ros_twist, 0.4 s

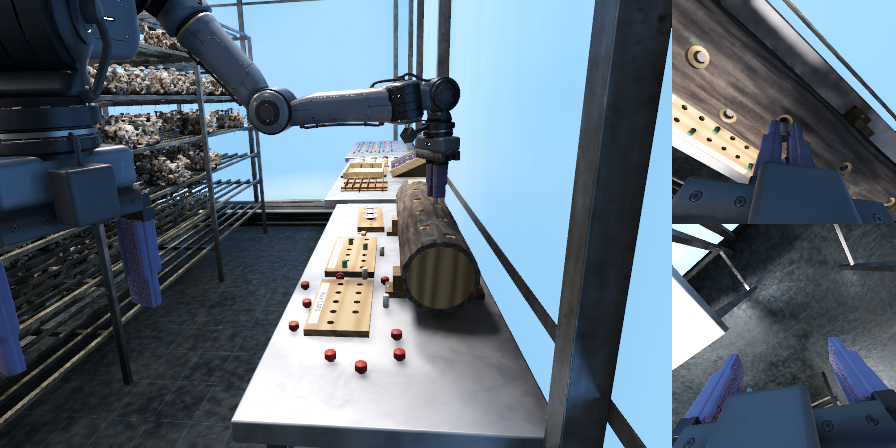R 547 -304 232, 0 0 -100, 0 -100 0, 94. L 568 477 174, 0 0 -100, 81 -59 0, 11. Base. Camera 860 -460 381, -49 83 -28, 86 50 -4

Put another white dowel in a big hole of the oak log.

right_twist: {linear: {x: 0.000, y: 0.000, z: 0.000}, angular: {x: 0.00, y: 0.00, z: 0.00}}
right_gripper: {position: 0.094}
left_twist: {linear: {x: -0.001, y: 0.000, z: -0.033}, angular: {x: 0.00, y: 0.00, z: 0.00}}
left_gripper: {position: 0.000}
cmd_vel: {linear: {x: 0.000, y: 0.000}, angular: {z: 0.000}}
